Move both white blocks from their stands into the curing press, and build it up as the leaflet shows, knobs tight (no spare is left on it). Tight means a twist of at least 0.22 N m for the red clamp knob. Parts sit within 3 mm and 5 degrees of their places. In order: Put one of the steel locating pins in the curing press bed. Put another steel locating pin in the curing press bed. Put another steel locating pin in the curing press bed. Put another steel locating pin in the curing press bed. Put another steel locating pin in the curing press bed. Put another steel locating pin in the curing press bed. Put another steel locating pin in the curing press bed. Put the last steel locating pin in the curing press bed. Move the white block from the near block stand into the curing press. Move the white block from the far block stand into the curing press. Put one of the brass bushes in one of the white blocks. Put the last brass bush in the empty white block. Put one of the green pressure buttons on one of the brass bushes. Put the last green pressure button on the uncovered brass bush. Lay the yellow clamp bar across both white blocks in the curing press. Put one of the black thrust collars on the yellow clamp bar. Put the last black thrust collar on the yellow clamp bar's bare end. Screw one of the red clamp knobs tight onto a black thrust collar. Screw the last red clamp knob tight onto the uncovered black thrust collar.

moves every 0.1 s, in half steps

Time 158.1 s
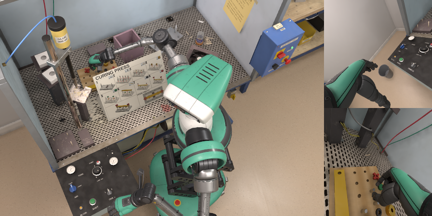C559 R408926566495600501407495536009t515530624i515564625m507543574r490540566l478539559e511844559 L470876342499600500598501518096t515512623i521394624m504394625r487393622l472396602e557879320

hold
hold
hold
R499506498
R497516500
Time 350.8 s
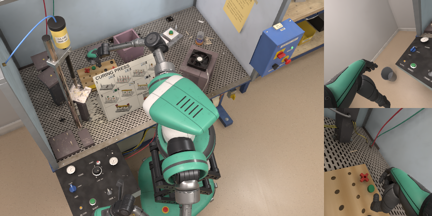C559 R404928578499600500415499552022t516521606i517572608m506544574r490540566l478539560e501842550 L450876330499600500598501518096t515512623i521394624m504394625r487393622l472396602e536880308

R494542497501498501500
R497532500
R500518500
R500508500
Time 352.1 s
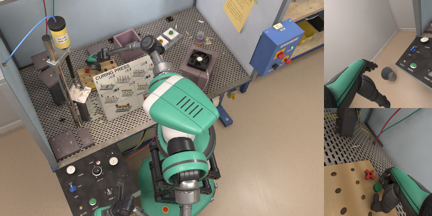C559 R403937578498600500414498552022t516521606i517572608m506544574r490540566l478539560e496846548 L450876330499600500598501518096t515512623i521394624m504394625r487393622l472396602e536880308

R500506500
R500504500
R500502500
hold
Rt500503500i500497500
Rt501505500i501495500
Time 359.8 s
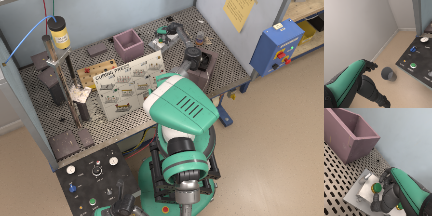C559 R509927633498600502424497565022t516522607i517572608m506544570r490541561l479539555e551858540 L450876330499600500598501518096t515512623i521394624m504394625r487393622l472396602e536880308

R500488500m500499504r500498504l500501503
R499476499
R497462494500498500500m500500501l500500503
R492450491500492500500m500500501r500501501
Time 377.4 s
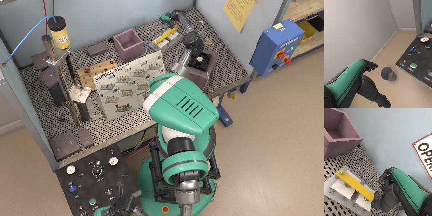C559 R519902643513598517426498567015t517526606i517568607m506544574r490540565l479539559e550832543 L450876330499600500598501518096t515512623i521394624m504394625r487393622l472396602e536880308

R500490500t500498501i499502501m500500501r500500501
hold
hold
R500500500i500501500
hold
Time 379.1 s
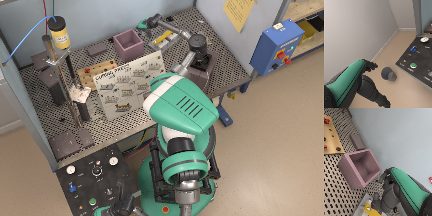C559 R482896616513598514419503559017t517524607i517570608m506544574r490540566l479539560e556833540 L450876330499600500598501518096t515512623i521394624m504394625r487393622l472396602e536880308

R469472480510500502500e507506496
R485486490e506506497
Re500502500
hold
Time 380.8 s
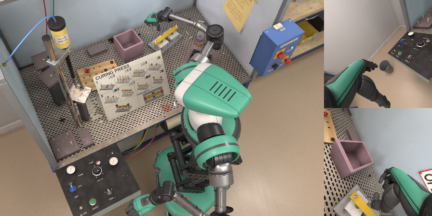C559 R497894629511598518415500552017t517524607i517570608m506544574r490540566l479539560e580834560 L491876343499600499597501525096t515512623i521394624m504394625r487393622l472396602e578880327

hold
hold
hold
hold
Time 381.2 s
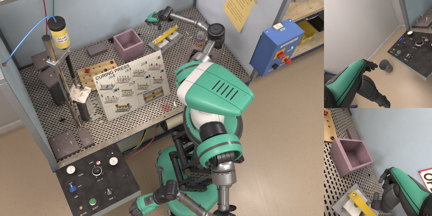C559 R497894629511598518415500552017t517524607i517570608m506544574r490540566l479539560e582834561 L493876344499600500597501526096t515512623i521394624m504394625r487393622l472396602e581880329

hold
hold
hold
hold
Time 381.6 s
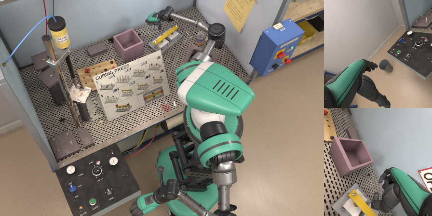C559 R498894630511598518415500552017t517524607i517570608m506544574r490540566l479539560e582834561 L493876344499600500597501526096t515512623i521394624m504394625r487393622l472396602e581880329

hold
hold
R485492489
R467482473
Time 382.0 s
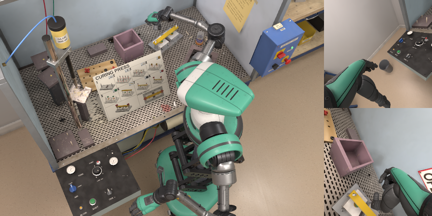C559 R497893629511598518415500552017t517524607i517570608m506544574r490540566l479539560e582834561 L493876344499600500597501526096t515512623i521394624m504394625r487393622l472396602e581880329

R442478455
R425480443
R413484435
R410490431e450498521
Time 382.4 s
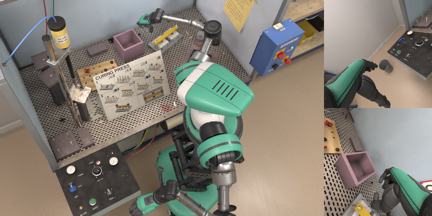C559 R483889618511598518415500552017t517524607i517570608m506544574r490540566l479539560e576830564 L493876344499600500597501526096t515512623i521394624m504394625r487393622l472396602e581880329

R407500431
R407506434
R407516437
R406524440
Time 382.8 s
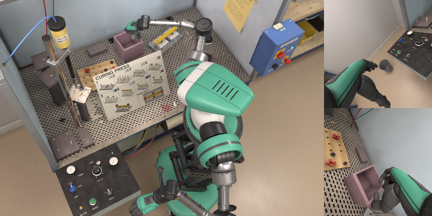C559 R465890605512598518415501552017t517524607i517570608m506544574r490540566l479539560e563831568 L493876344499600500597501526096t515512623i521394624m504394625r487393622l472396602e581880329

R409538443500498503500
R413550447
R419564455
R425574463
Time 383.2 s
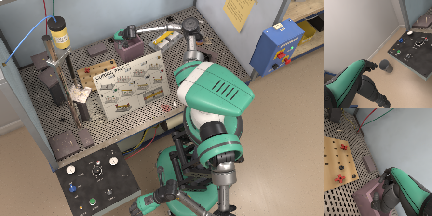C559 R447900594511598517414500551017t517524607i517570608m506544574r490540566l479539560e546834570 L493876344499600500597501526096t515512623i521394624m504394625r487393622l472396602e581880329

R434586474
R445596483
R459598495
R471594503
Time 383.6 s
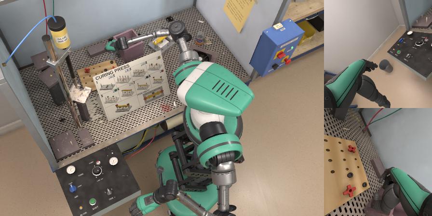C559 R435919590511598517414501552017t517524607i517570608m506544574r490540566l479539560e531839568 L493876344499600500597501526096t515512623i521394624m504394625r487393622l472396602e581880329

R482576507
R491560508
R495542507
R497530505
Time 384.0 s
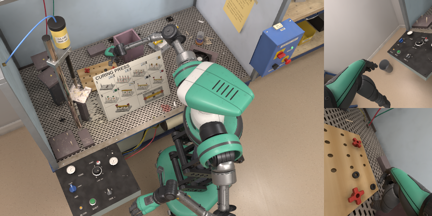C559 R432932591511598517414500552017t517524607i517570608m506544574r490540566l479539560e523843566 L493876344499600500597501526096t515512623i521394624m504394625r487393622l472396602e581880329

R498518504
hold
R500502500
hold
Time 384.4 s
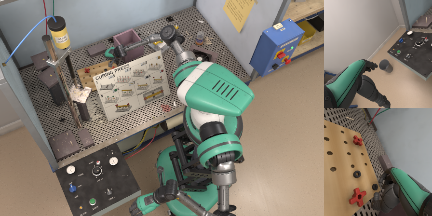C559 R432934591510598517414500552017t517524607i517570608m506544574r490540566l479539560e522844566 L493876344499600500597501526096t515512623i521394624m504394625r487393622l472396602e581880329

R500500500
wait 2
R498506501
R497512503
R497516503
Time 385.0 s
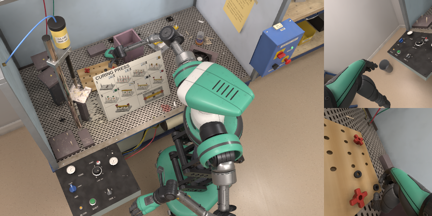C559 R431936591510598517414500552017t517524607i517570608m506544574r490540566l479539560e521845565 L493876344499600500597501526096t515512623i521394624m504394625r487393622l472396602e581880329

R500514503
R500510500
R500506500
hold
hold
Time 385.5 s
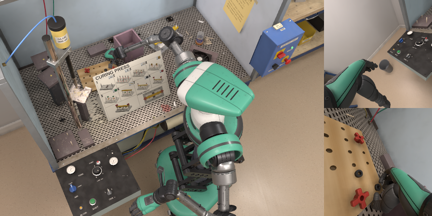C559 R431938592510598517414500552017t517524607i517569607m506544574r490540566l479539560e520845565 L493876344499600500597501526096t515512623i521394624m504394625r487393622l472396602e581880329

Rt500503500i500498501
Rt501505500i501496501
hold
Ri500495500
Ri500495500
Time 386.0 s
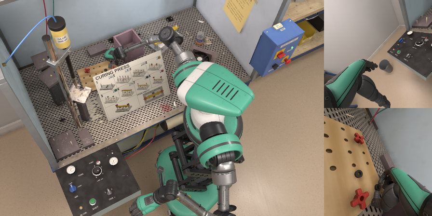C559 R431938592510598517414500552011t518529607i518566607m506544574r490540566l479539560e520845565 L493876344499600500597501526096t515512623i521394624m504394625r487393622l472396602e581880329

Rt499501500
Rt500502500i501496501
Rt500499499i500500501
Rt500501498i500498499m500500499r500500499l500500499
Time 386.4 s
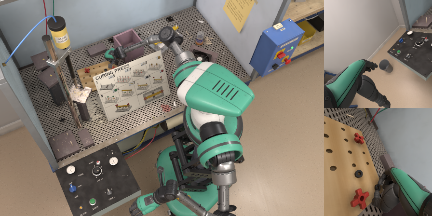C559 R431938592510598517414500552008t518530607i518562608m507544574r490540566l479539560e520845565 L493876344499600500597501526096t515512623i521394624m504394625r487393622l472396602e581880329

Rt500504498i500496498m500500497r500500497l500500497
Rl501500497
R500500500t501505499i501495499m500500497r500500497
R500498500m500500497r500500497l501501498
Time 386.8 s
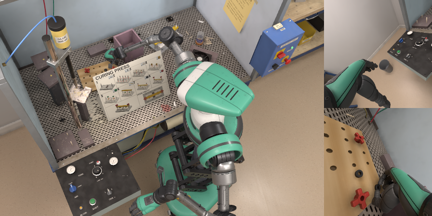C559 R431938592510598517414500552007t518531606i518561607m507544571r490540563l479539557e520846565 L493876344499600500597501526096t515512623i521394624m504394625r487393622l472396602e581880329

R500492500m500500497l500500498
R500484500t500505498i501494498m500500497r500500497l500500498
R503464497t500504499i501495498m500500497r500500497l500500498
R507444496t499502499i500497498m500500497l500501498
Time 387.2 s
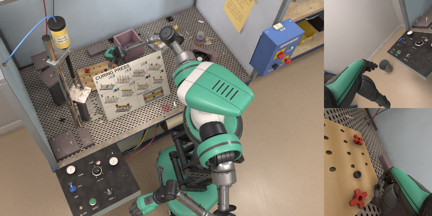C559 R431935591510598517414500551006t518531606i518561608m507544567r490540559l479540554e521844565 L493876344499600500597501526096t515512623i521394624m504394625r487393622l472396602e581880329

R516418497499502498500t499501500i500497499r499501499
R522400498499504498500t500502499r499502500l500501500
R534392503500504500500i501496498e566478518
R546394512500506500500t500503498r500501499
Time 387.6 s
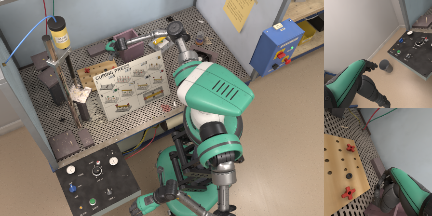C559 R435916591511598517415500553006t518531607i518561608m507544565r490542559l478541553e532839569 L493876344499600500597501526096t515512623i521394624m504394625r487393622l472396602e581880329

R560402523499510498500i501495497m500501499l500500499
R572412534499514498500t500504498i501494498m500501498r500501498l500501498
R581426545499516498500i501494497
R590440553499516498500
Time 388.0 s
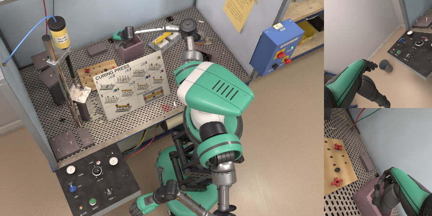C559 R449898597512598516420500560007t518531606i518561608m507545564r490543557l478542551e547835570 L493876344499600500597501526096t515512623i521394624m504394625r487393622l472396602e581880329

R595458559499518498500m500500499r500501499
R599472564499518498500e572490490
R597486565500518500500e569494487
R599496567500520500500e563494485
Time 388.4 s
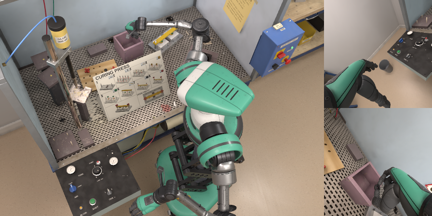C559 R469892610514598514428500569007t518531606i518561608m507545563r490543556l478542551e563832568 L493876344499600500597501526096t515512623i521394624m504394625r487393622l472396602e581880329

R598504569502520499500e554492484
R598510569500520497500e549496483
R596516569499518498500
R596522569500518500500
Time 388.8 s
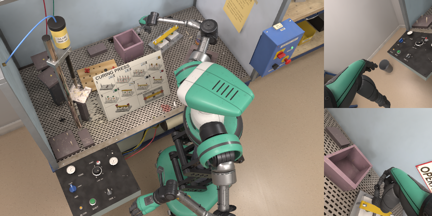C559 R488894623516598512438501578007t518531606i518561608m507545563r490543556l478542551e573831565 L493876344499600500597501526096t515512623i521394624m504394625r487393622l472396602e581880329

R594526570500520500500
R593530569502520499500
R590532568502518499500
R591536570500518500500e516520494
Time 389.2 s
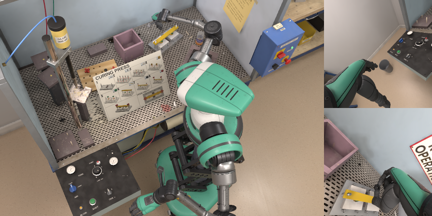C559 R507900638518598510449501586007t518531606i518561608m507545563r490543556l478542551e578832563 L493876344499600500597501526096t515512623i521394624m504394625r487393622l472396602e581880329

R590540568500518500500
R589542567500518500500
R583542564502516499500
R574540558503514500500
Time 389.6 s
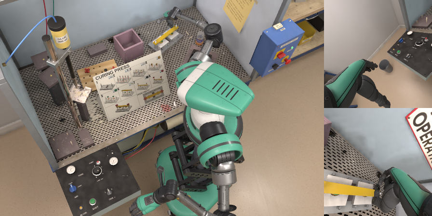C559 R525908651519598507460501592007t518531606i518561608m507545563r490543556l478542551e578837563 L493876344499600500597501526096t515512623i521394624m504394625r487393622l472396602e581880329

R559536547503512500500
R545528536502510499500
R529520523500506500500
R520516518500504500500
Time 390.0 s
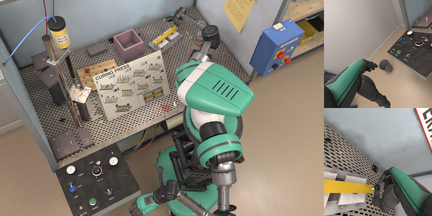C559 R535914659519598506466501594007t518531607i518561608m507545563r490543556l478542551e576841564 L493876344499600500597501526096t515512623i521394624m504394625r487393622l472396602e581880329

R510510510
hold
R500500500
hold
hold
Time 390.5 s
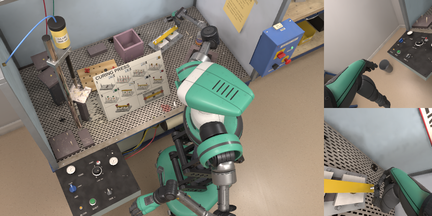C559 R536916660520598506467501594007t518531606i518561608m507545563r490543556l478542551e575842564 L493876344499600500597501526096t515512623i521394624m504394625r487393622l472396602e581880329

R500502500
R498504501
R498506501
R500506503
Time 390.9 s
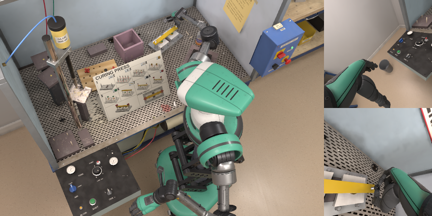C559 R536917661520598506467501594007t518531607i518561608m507545563r490543556l478542551e575843565 L493876344499600500597501526096t515512623i521394624m504394625r487393622l472396602e581880329

R503508503
R501508502
hold
hold
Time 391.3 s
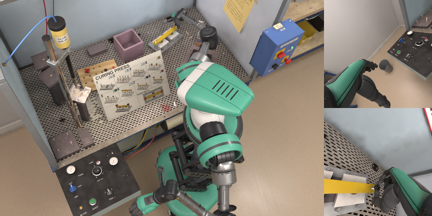C559 R536918661520598506467501594007t518531607i518561608m507545563r490543556l478542551e574843565 L493876344499600500597501526096t515512623i521394624m504394625r487393622l472396602e581880329

hold
R500504500
R502510499
R500514500
R500514500
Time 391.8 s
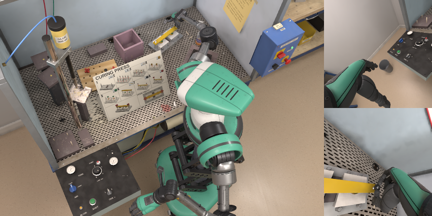C559 R536920661520598506467501594007t518531606i518561608m507545563r490543556l478542551e574844565 L493876344499600500597501526096t515512623i521394624m504394625r487393622l472396602e581880329

R500514500
R500512500t500503499i501495498
R500508500t500501499i500498499
Rt500499500i500501500
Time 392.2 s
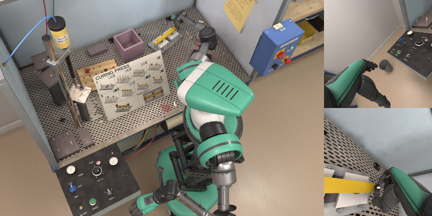C559 R536922661520598506467501594007t518531607i518561608m507545563r490543556l478542551e573845565 L493876344499600500597501526096t515512623i521394624m504394625r487393622l472396602e581880329

Rt500498500
Rt500498500i500502500
Rt500497500i500502499
Rt499494501i499506500m500500502r500499501l500499501
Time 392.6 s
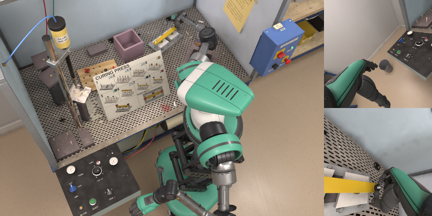C559 R536922661520598506467501594012t518528607i518564607m507545563r490543556l478542551e573845565 L493876344499600500597501526096t515512623i521394624m504394625r487393622l472396602e581880329

Rt499496500i499506500m500499506r500500503l500500503
Rm500498507r500499504l500499504
Ri500501500m500499507r500499503l501497504
R500498500m500500505r500497504l501498504
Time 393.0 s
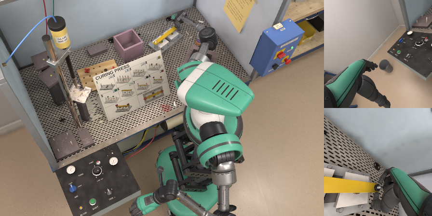C559 R536922661520598506467501594016t517525607i517569607m507543571r490542561l478539556e573845565 L493876344499600500597501526096t515512623i521394624m504394625r487393622l472396602e581880329

R500488500m500501504r500498504l501499504
R497478497i500501500r500499505
R484474487500498500500r500500502
R467474475498496501500r500500502l500500501
